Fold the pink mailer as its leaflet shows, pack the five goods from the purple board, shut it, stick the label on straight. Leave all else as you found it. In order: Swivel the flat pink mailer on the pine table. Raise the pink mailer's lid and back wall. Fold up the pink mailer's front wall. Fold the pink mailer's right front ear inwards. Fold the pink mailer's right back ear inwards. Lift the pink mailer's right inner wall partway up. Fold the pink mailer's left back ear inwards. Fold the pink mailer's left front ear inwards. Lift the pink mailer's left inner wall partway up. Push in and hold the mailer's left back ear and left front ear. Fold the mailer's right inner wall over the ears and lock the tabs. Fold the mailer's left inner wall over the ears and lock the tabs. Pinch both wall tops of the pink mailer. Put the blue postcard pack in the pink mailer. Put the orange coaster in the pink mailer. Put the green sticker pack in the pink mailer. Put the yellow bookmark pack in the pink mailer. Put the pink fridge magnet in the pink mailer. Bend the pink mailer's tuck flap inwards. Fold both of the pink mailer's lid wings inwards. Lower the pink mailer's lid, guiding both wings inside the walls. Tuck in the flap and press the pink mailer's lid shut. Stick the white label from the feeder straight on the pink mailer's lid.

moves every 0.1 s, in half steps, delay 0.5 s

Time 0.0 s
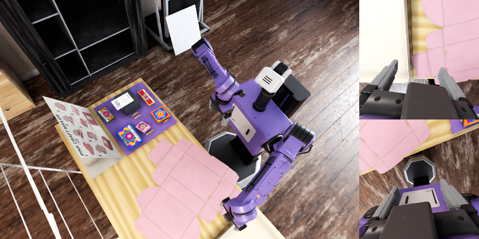C561 R550730382500600500453500588094e533701460 L559759275500600500453500588094e616691335

hold
R500498500 L500498500
R500490500e500490500 L500490500e500490500
R500478500e500478500 L500478500e500478500
R500466500e500466500 L500466500e500464500
R502456501e500456500 L500456500e500456500
R500446500e503450499 L500446500e500450500
R500436500e505444498 L500436500e502448501
R500440500e504446499 L500440500e502448501
R500446500e502448501 L502446501e502448501
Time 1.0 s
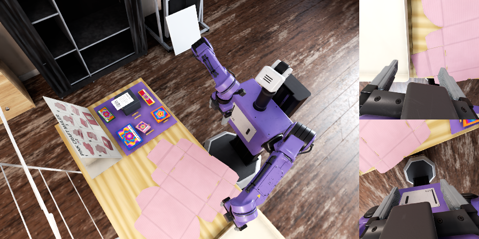C561 R550727382500600500453500588094e533700460 L559757275500600500453500588094e616689335

R500448500e500448500 L500448500e500450500
R500450500e500450500 L500450500e500450500
R500450500e500450500 L500448500e500450500
R500452500e497452501 L500452500e500450500
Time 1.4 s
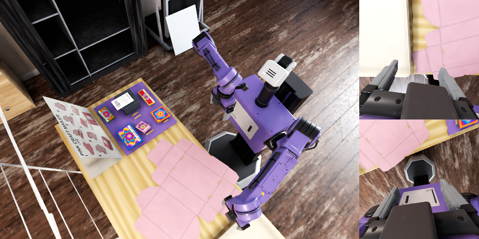C561 R550718382500600500453500588094e533691460 L559747275500600500453500588094e616681335

R500450500e500450500 L500450500e500450500
R500452500e499450502 L500452500e500450500
R500450500e500450500 L499450502e500450500
R500450500e497450501 L500452500e500450500
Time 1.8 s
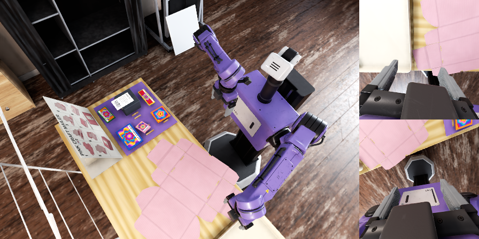C561 R550708382500600500453500588094e534682460 L559738275500600500453500588094e616672335

R499448502e500450500 L500450500e500450500
R499450502e500450500 L500450500e500450500
R500450500e500450500 L500448500e500450500
R500450500e500450500 L500450500e500450500
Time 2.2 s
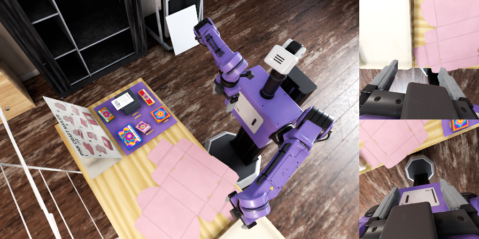C561 R550700382500600500453500588094e534673460 L559729275500600500453500588094e616663335

R500450500e500450500 L500450500e500450500
R500450500e500450500 L500450500e500450500
R502452501e500450500 L500452500e500450500
R502452501e500450500 L500452500e500450500
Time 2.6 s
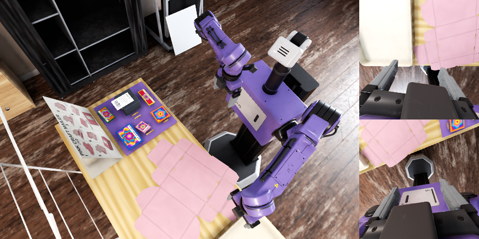C561 R550690382500600500453500588094e534664460 L559720275500600500453500588094e616654335

R500452500e498450499 L502452501e500450500
R500456500e496452501 L502456501e500450500
R500466500e493458502 L499466502e498454499
R500480500e495472502 L499478502e498468499
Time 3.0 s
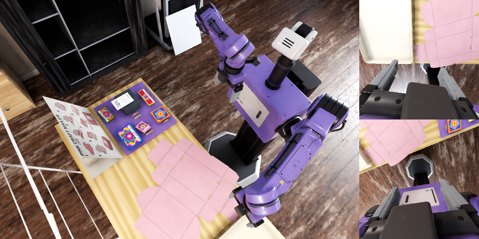C561 R550682382500600500453500588094e534655460 L559711275500600500453500588094e616645335

R500490500
hold
hold
B499500503
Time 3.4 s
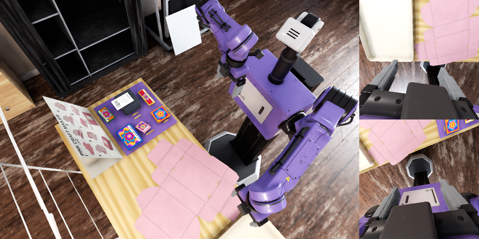C561 R550673382500600500453500588094e533646460 L559703275500600500453500588094e616636335

B493500514
B483500532
L507498498 B475499548
L515496501 B473499554
B477499548
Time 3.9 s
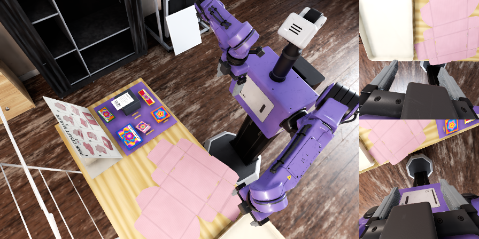C561 R550672382500600500453500588094e533643460 L559701275500600500453500588094e616632335

B485499530
hold
L482502498
hold
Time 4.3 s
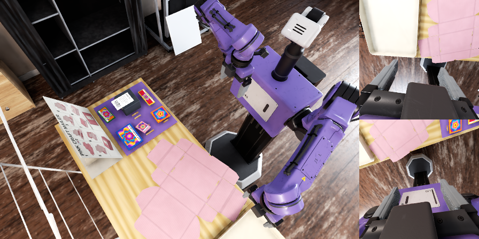C561 R556672379500600500446501584094e534643456 L573701273501600500446500584094e626632338

hold
hold
L508498503
hold
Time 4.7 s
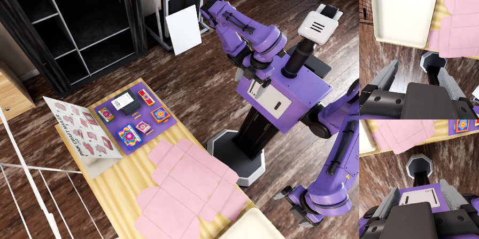C561 R568671377499600499438500579094e536643451 L596701273499600500438500579094e639632343

hold
hold
hold
hold
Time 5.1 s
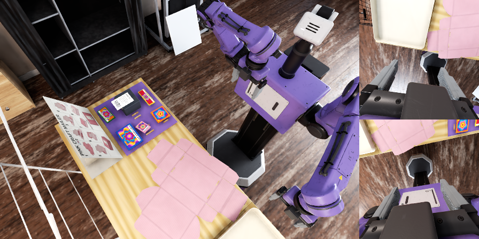C561 R566672377500600500439500579094e536643451 L593701273500600500439500579094e638632342

hold
L501506503501500498500
L500526506503500491500e496504488
L504556514508498482500e490508473
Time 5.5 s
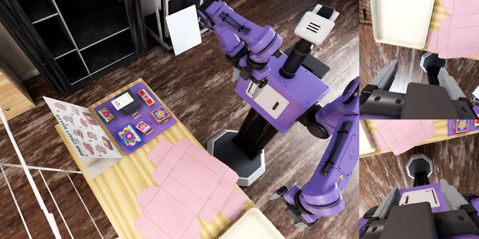C561 R566672377500600500439500579094e536643451 L592701273500600500439500579094e638632343

L511586523512498470500e484514456
L520614533514500460500e477522443
L527636543513502451500e471530431
L533652556510506446500e468542417
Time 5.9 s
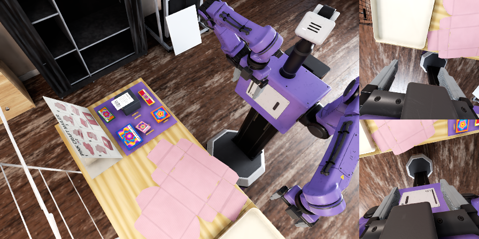C561 R567672377500600500439500579094e536643451 L593701273500600500439500579094e638632342

L538658566507510443500e467554408
L543658572502518446500e467568400
L541654576495524454500e471580396
L534648580488530466500e479592395
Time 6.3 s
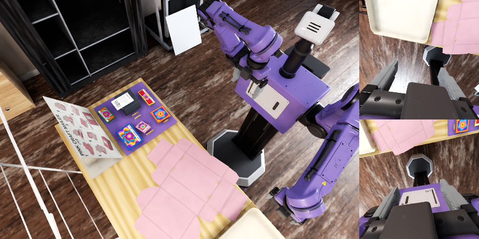C561 R566672377500600500439500579094e536643451 L595714277516599507438505578094e636634336

L520640583485532482500e487604398
L502630585483530500500e498614404
L484616588482526521500e510620412
L465602589482516540500e523622421
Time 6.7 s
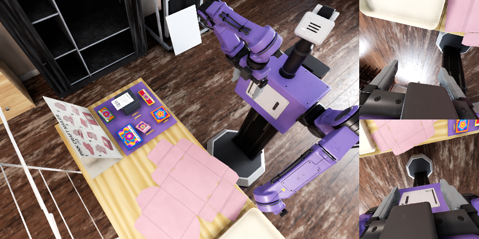C561 R566672377500600500439500579094e536643451 L601742288549587510447521582094e630643320

L446582587483506555500e535620432
L433562583488494566500e546618442
L424538573492484571500e555610451
L420516559495474575500e562600462
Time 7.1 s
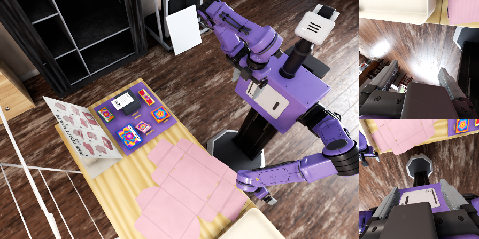C561 R566672377500600500439500579094e536643451 L605768302562578493468534588094e626661302

L421498544496468573500e560590472
L428484530499464570500e559576483
Re502500501 L437474516500464561500e557562488
L447470505502468554500e553548493
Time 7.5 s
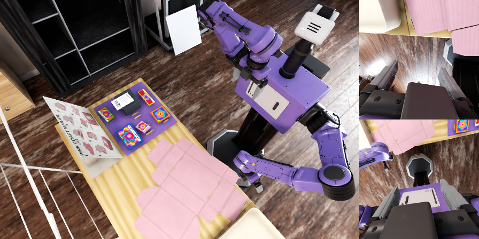C561 R566672377500600500439500579094e536643451 L597784318538590480464535586094e630683290

L460472499502474543500e541536497
L472476496501480532500e532526499
L482484498502486520500e522516497
hold
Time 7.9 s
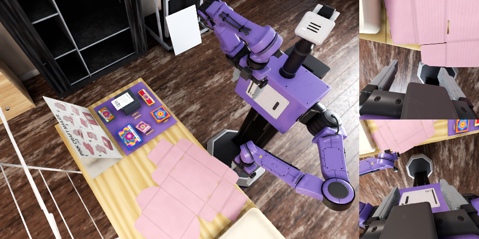C561 R566672377500600500439500579094e536643451 L583785327500598480438516576094e640699285

hold
hold
hold
R496502499499500502500
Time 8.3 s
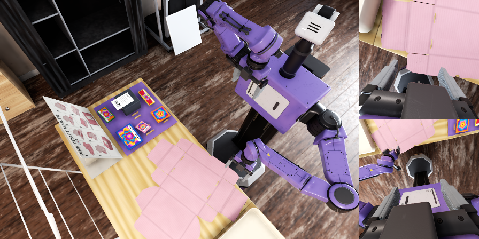C561 R566672377500600500439500579094e536643451 L576780327476595478423495564094e648706284

R489504494496502505500
R475506487492504510500
R461510478486508516500e488508504
R445512468479510522500e485510505
R432512459473510529500e480514508
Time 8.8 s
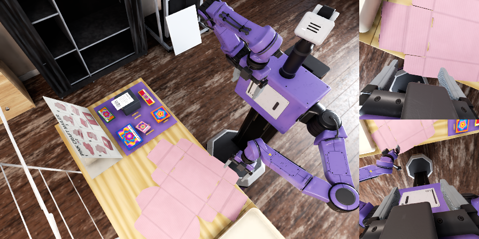C561 R566672377500600500439500579094e536643451 L574779327473594478422492561094e649707284

R415508451467512535500e481514512
R405502445460512541500e478518515
R397492438453512545500e476520519
R394478433447510549500e474524520
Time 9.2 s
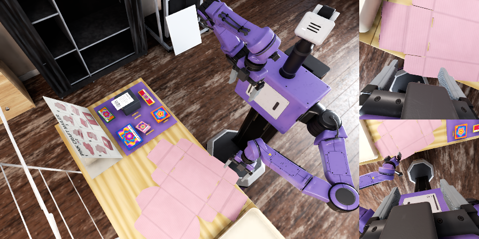C561 R562673375493600494441501581094e536643452 L574779327473594478422492561094e649707284

R397464432440506551500e471526522
R406448431434500555500e470530525
R420432432430492556500e469534529
R441416437425484556500e469536529
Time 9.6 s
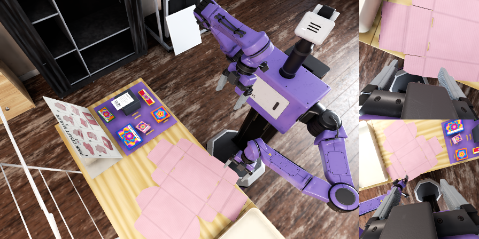C561 R547674366471593475446506584094e532646454 L574779327473594478422492561094e649707284

R471406443425476556500
R504400453425464556500
R534404457425454550500e469548529
R551420456428444536500e469552523
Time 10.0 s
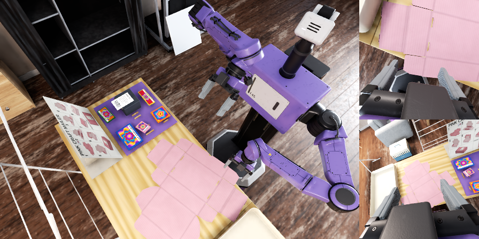C561 R529668353445565447445520581094e527650457 L574779327473594478422492562094e649707284

R560446455438436521500e468552512
R564478457452430511500e468552506
R572512464470424507500e469554504
R579550475487422506500e471556505
